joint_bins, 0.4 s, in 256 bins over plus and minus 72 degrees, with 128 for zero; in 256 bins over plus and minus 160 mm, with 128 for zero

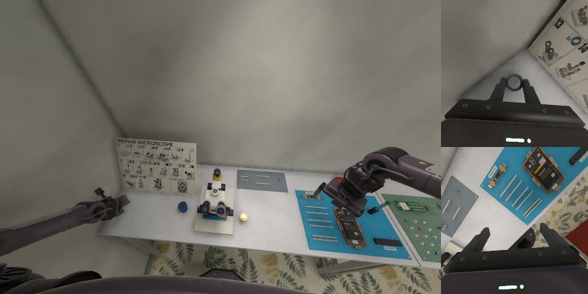R joints 91 73 -115 101 -66 -5 -18, 417 -395 221, 1 -2 -100, -70 -71 1, 110. L joints 19 68 -70 77 -9 -32 -56, 418 543 42, 41 38 -83, 71 -70 3, 36. Torso joints 948. Base. Head 5 48. Camera 134 8 837, 67 6 -74, 9 -100 0

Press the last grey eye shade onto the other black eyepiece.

128 128 128 128 128 128 128 255 119 132 117 160 179 102 114 63 128 128 128 128 128 128
